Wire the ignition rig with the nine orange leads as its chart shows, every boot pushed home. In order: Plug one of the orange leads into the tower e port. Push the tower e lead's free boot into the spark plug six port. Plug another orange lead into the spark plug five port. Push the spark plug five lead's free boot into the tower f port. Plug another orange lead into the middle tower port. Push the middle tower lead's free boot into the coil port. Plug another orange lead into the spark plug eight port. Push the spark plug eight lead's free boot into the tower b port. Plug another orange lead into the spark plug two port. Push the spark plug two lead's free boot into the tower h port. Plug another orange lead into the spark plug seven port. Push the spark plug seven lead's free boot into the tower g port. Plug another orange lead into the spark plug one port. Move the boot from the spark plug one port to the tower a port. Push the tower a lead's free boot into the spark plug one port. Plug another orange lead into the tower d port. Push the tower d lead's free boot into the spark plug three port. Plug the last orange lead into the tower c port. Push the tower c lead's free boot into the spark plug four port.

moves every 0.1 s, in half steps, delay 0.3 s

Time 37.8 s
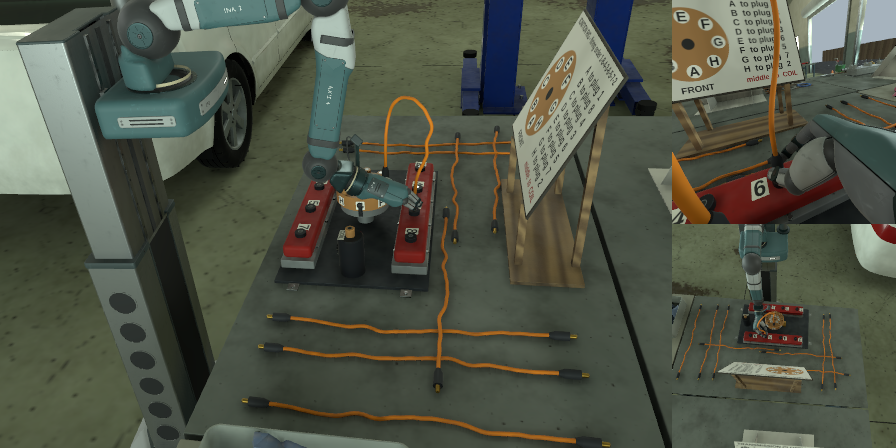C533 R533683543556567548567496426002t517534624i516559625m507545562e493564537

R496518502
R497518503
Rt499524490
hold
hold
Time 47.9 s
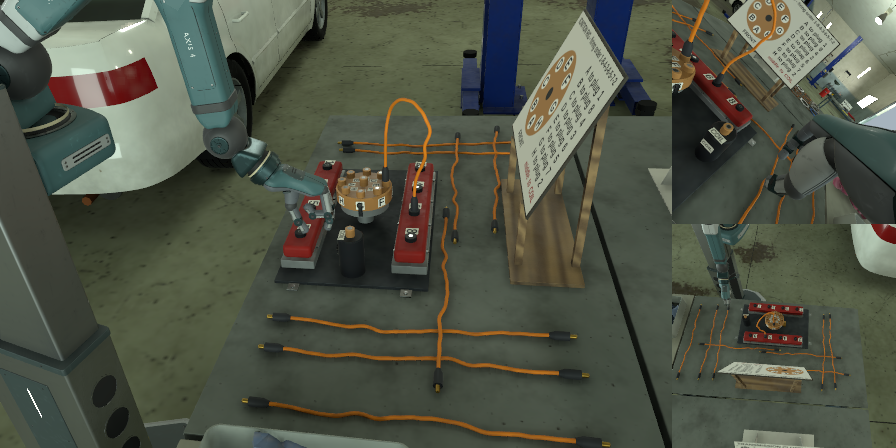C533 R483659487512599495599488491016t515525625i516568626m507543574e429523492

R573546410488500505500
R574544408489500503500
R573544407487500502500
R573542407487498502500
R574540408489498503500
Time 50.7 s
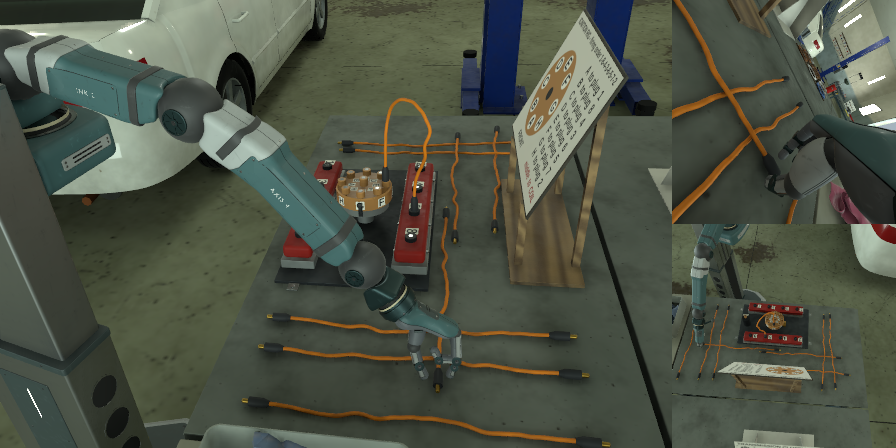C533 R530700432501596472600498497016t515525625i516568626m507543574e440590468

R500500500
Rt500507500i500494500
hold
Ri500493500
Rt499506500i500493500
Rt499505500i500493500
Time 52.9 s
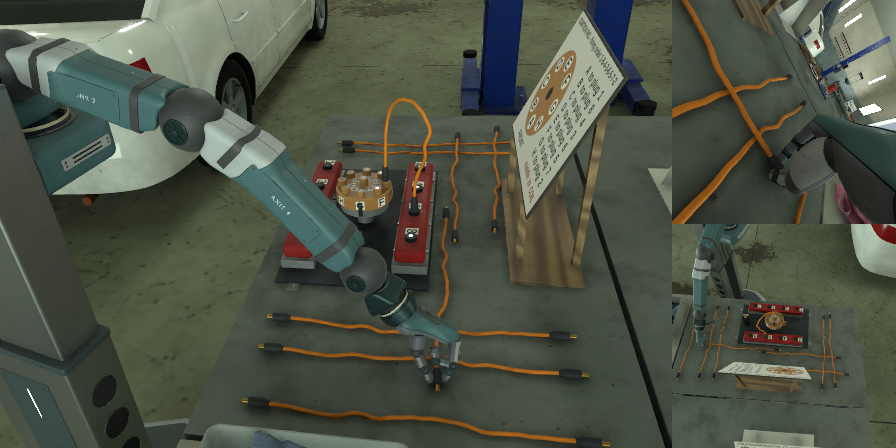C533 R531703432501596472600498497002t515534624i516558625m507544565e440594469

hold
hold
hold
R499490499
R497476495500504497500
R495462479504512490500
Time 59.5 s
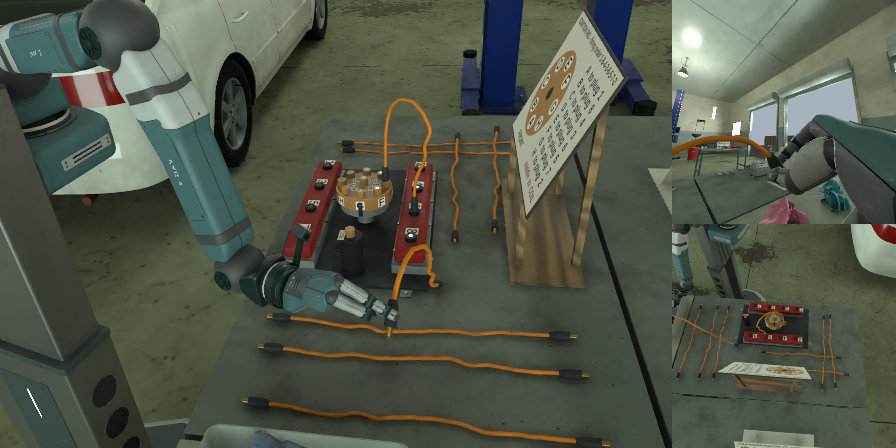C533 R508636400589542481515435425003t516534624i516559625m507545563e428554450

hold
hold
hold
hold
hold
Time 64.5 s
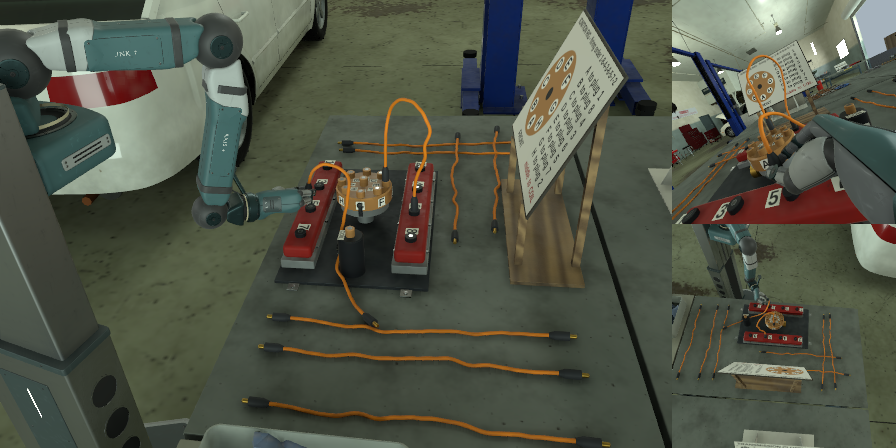C533 R473679554548533581588486454002t520535624i516559625m507545563e441581532

hold
hold
hold
R500506497500500492500
R498510496499500483500
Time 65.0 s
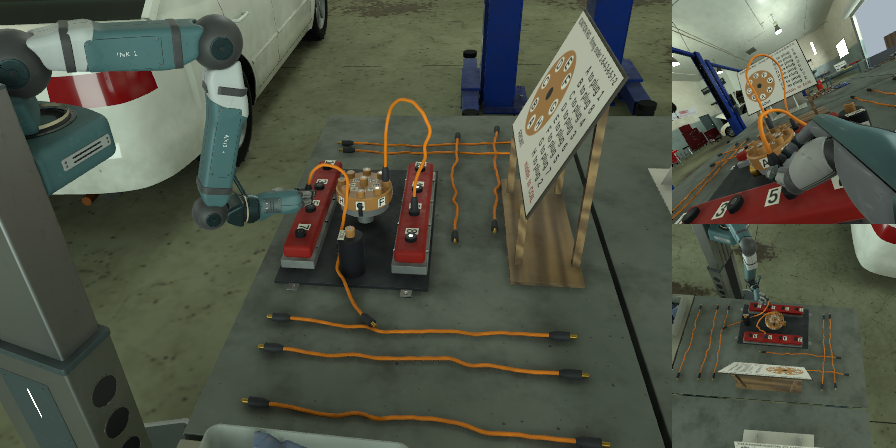C533 R473679554548533581588487453002t520535624i516559625m507545563e441582532

R498510496t497530486
R499508499500500494500
R499506499
R500506500
R500504500
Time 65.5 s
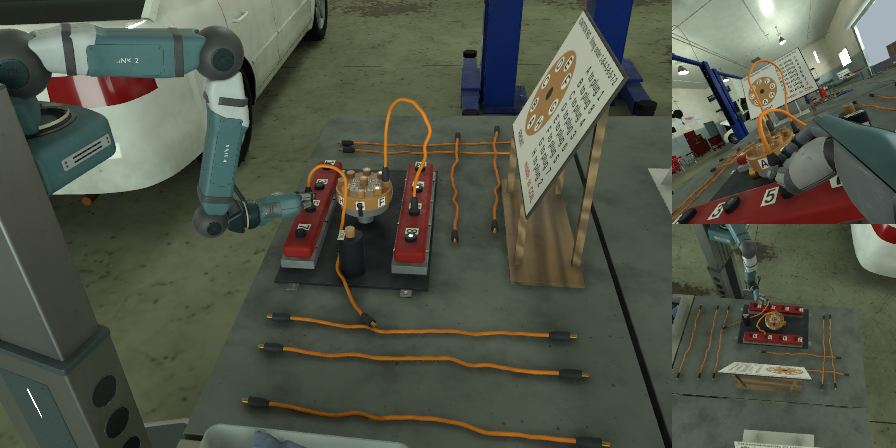C533 R473681554551530581586480454002t518535624i516559625m507545563e441588531

R500504500
R500506500
R500510500
hold
R500510500
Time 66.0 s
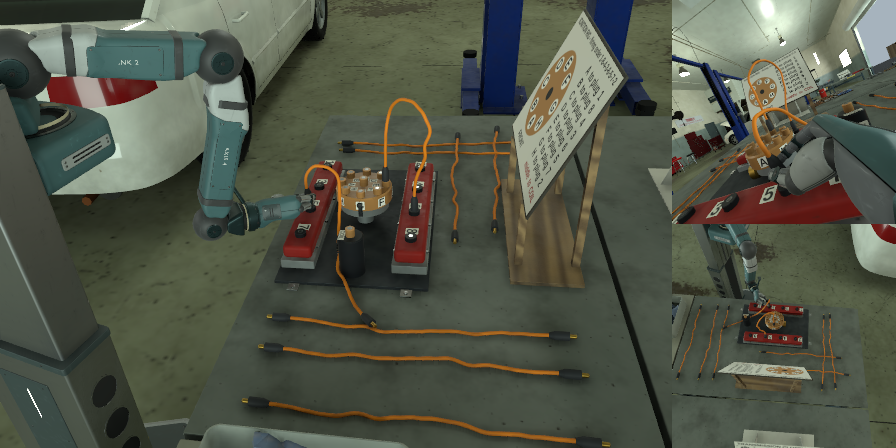C533 R473681554551529581586479454002t516535624i516559625m507545563e440589531

R499510501
hold
hold
R499510499
hold
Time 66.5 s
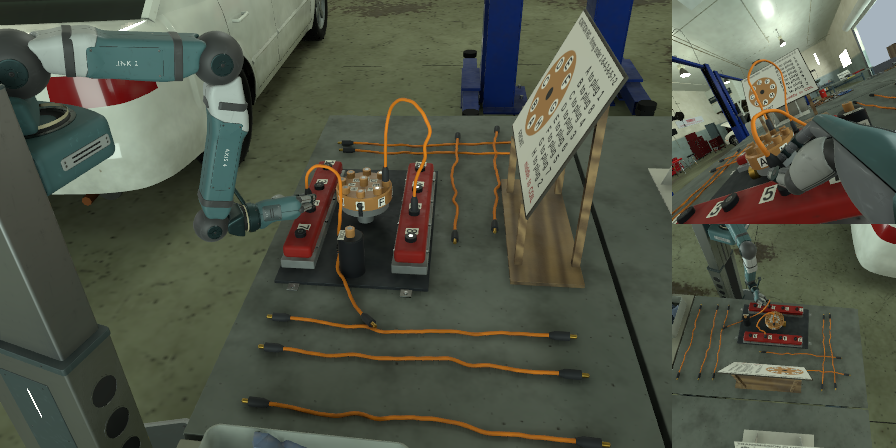C533 R473682554551529581586479454002t517535624i517559625m507545563e440589531

hold
hold
R499506501
R499502501
R500498500
R500496500
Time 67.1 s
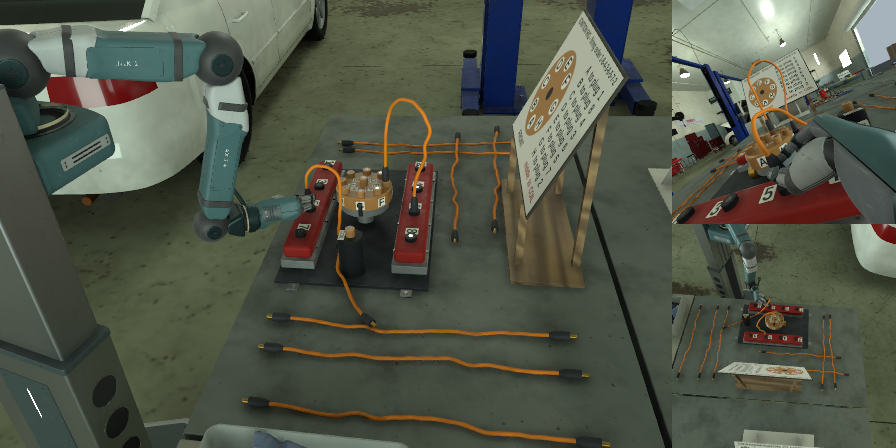C533 R473682554551529581586479453002t517535624i517559625m507545563e440589531

R500492500
R500490500
R500492500
hold
hold
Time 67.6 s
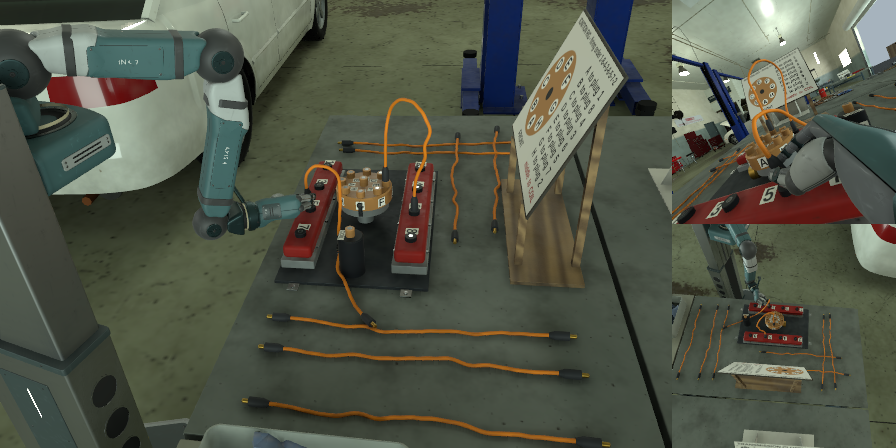C533 R473681554551530581586479454002t515535624i516559625m507545563e441588531

Rt505529487
hold
hold
hold
hold
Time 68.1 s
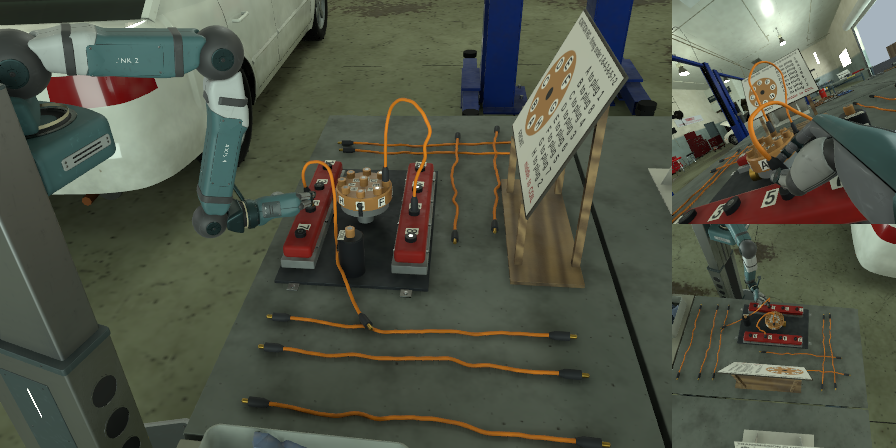C533 R473680554551529581586479454002t513535623i516559625m507545563e441587531

hold
hold
hold
hold
Rt506530487
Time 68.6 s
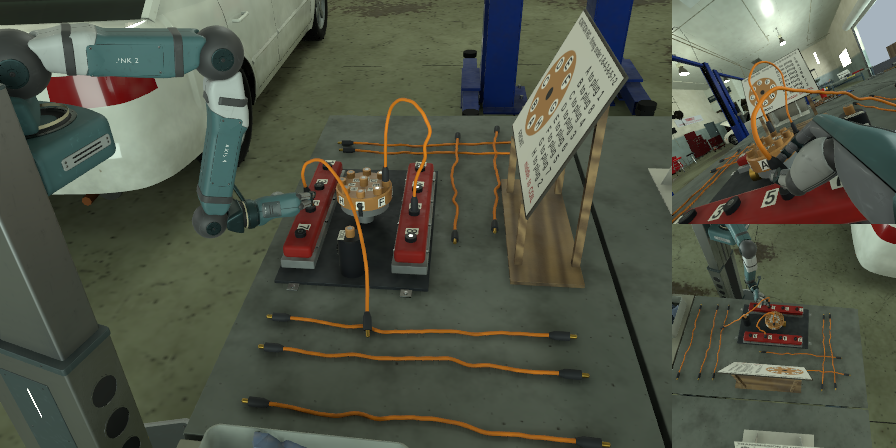C533 R473680554551529581586479454002t513535624i516559625m507545563e441587531

hold
R500500500501500501500
R500500500506500505500
R500498500511502512500
R501498501517502518500
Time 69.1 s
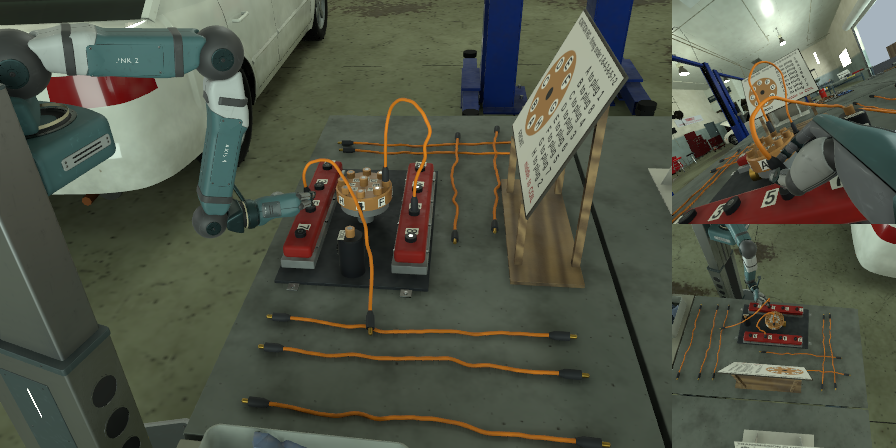C533 R473680554551529581586480453002t514534624i516559625m507545563e441587531

R501498501519504520500
R501498501522504520500
R501498501522504520500
R501498501517504518500
R500498500511502512500
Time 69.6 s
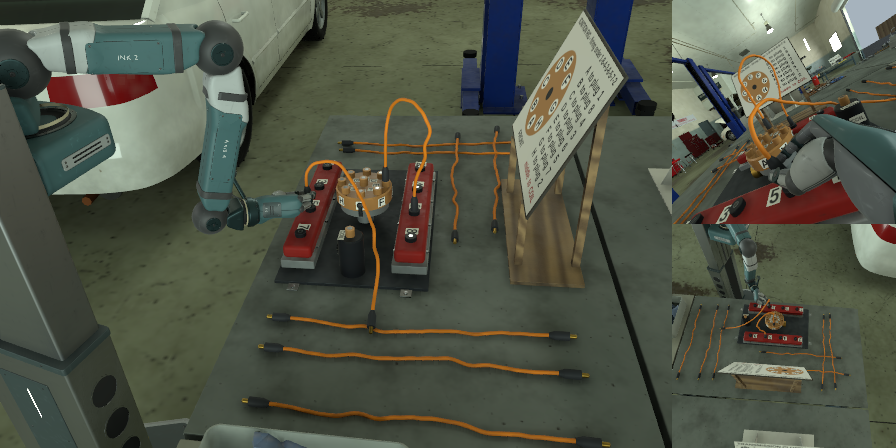C533 R473679554549525583587497450003t514534624i516558625m507545563e441583531

Rt506531486
R500500500501500501500
hold
hold
hold
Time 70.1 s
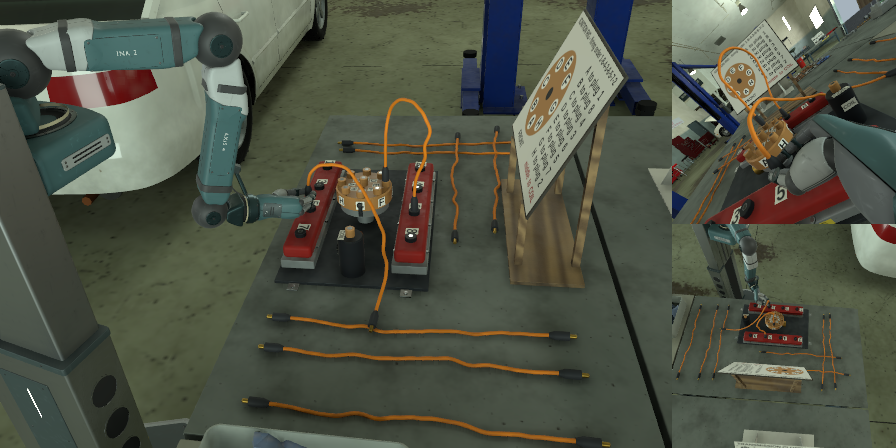C533 R473679554549521585585512448003t516534624i516558625m507545563e441581532

hold
hold
hold
Rt500531486
hold
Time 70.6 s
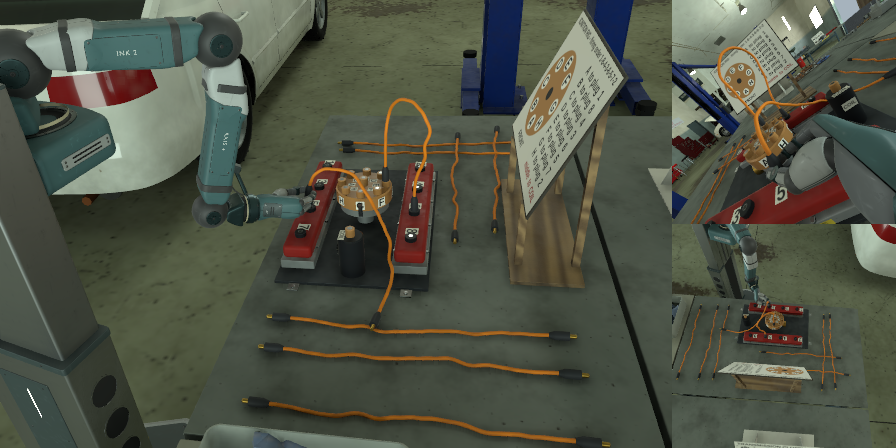C533 R473679554549521585585512448003t519534624i516558625m507545563e441581532

hold
hold
hold
hold
hold
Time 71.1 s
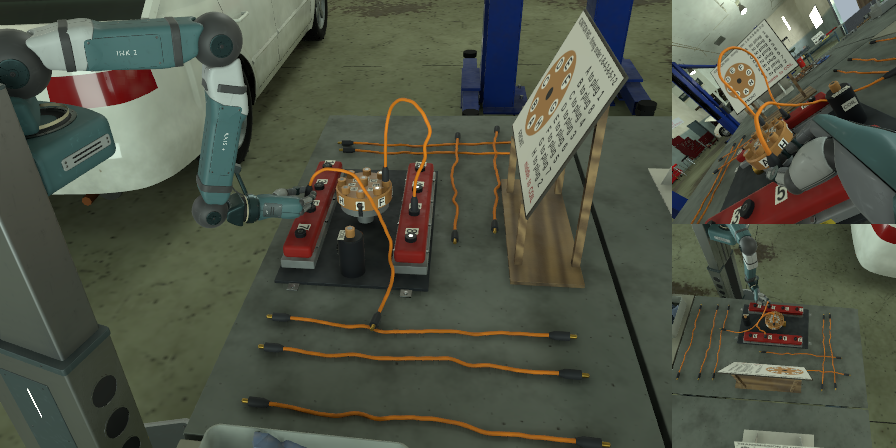C533 R473679554549521585585512448003t519534624i516558625m507545563e441581532

hold
R500500497495498493500
R500500497491498484500
R500502497485496475500t499531486
R500502500482496473500
R500502500483496474500
R500500500486498479500
hold
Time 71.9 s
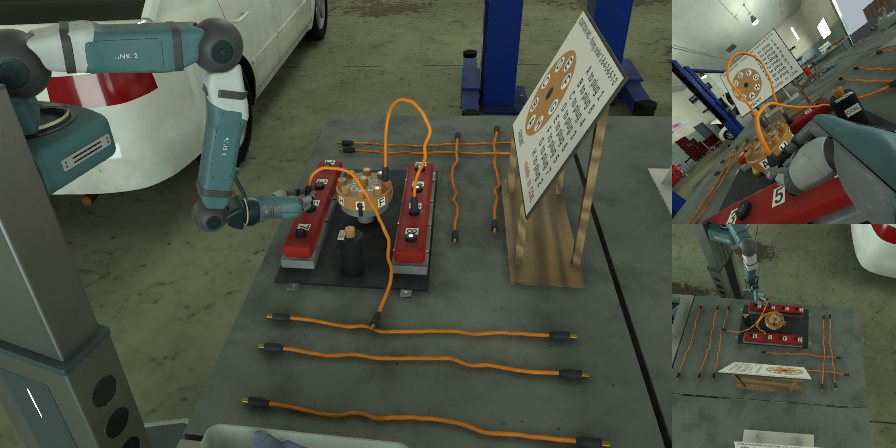C533 R473679554550522584586497450003t518534624i516558625m507545563e441586531

R500500500498500496500
hold
hold
hold
hold
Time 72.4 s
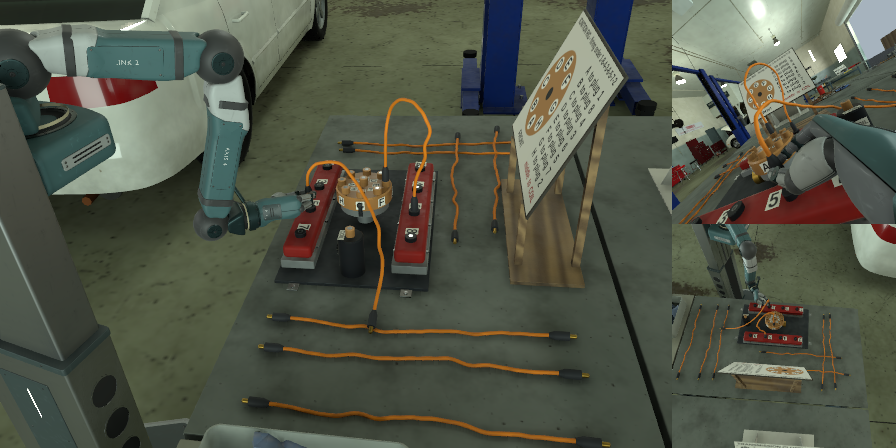C533 R473679554551523583586483451003t517534624i516558625m507545563e440589531

hold
hold
hold
hold
hold
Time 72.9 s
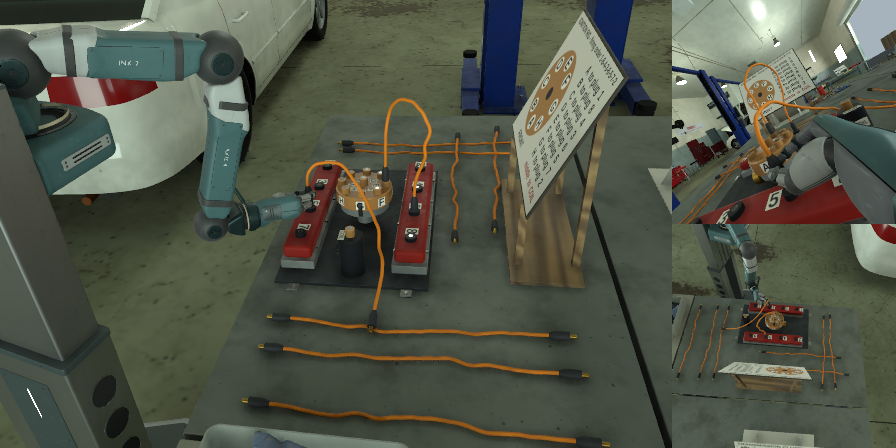C533 R473679554551523583586483451003t517534624i516558625m507545563e440589531

hold
hold
hold
hold
R497502503502500504500t500530486
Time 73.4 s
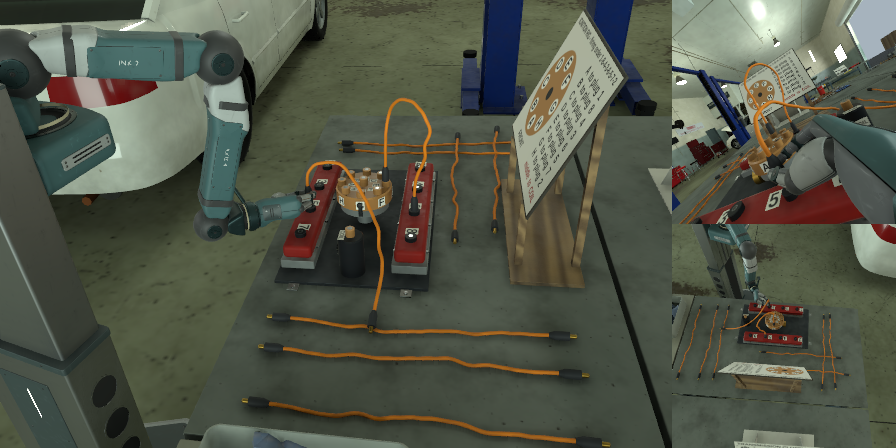C533 R473679554551523583586483451003t517534624i516558625m507545563e440589531

R497504503503500508500
R497504503502500507500
R499504501
R500504500
R500506500
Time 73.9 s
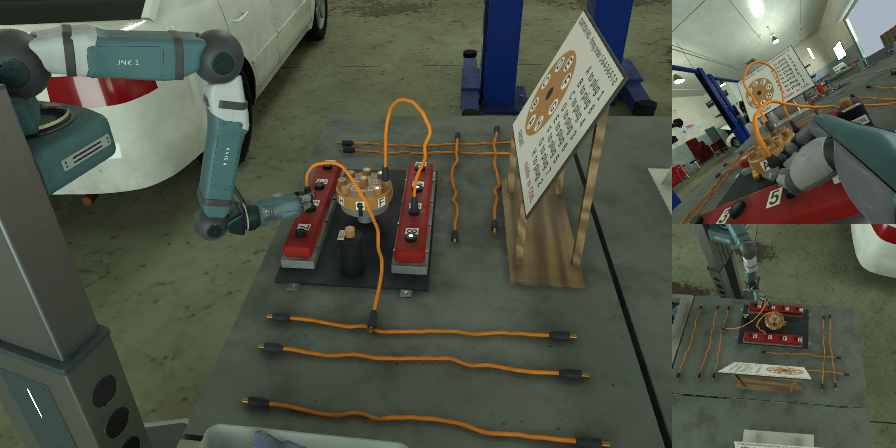C533 R473680554551523583586486451003t516534624i516558625m507545563e440588531

R500506500
R500506500
R500506500
R500506500
R500508500
